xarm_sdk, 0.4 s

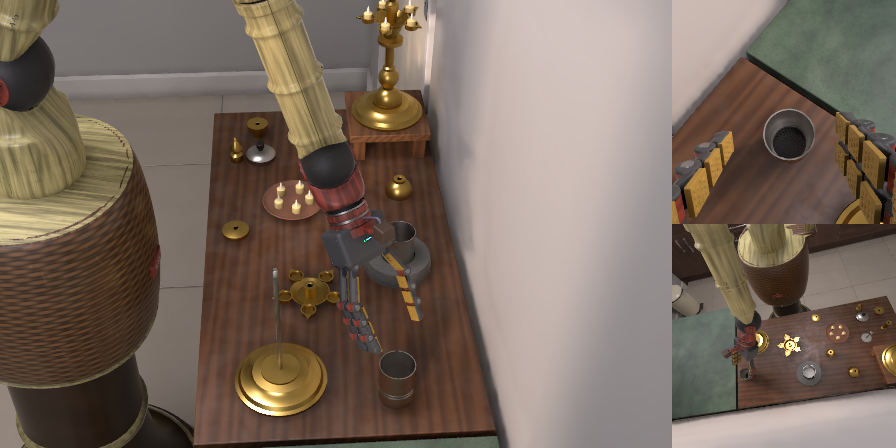R 603 -148 927, 38 -38 -84, -71 -70 -1, 87. Camera 570 -1107 1980, -4 75 -66, 100 6 1
arm.set_servo_cartesian([602.7, -147.8, 927.5, -179.6, -32.6, -45.5])
arm.set_gripper_position(557)

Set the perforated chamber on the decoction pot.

arm.set_servo_cartesian([606.1, -158.1, 911.9, -179.9, -33.0, -46.0])
